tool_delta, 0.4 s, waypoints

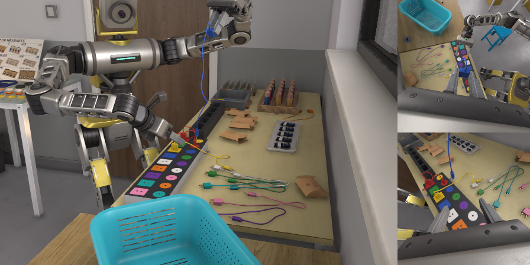R -83 428 1124, 54 64 55, 71 0 -70, 70. L 45 114 1256, -42 80 -42, -71 0 70, 22. Base. Camera 1320, 0 34 94, 100 0 0

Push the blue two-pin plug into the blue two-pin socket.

R514500531500509500500 L500500500500500500478 B500500500
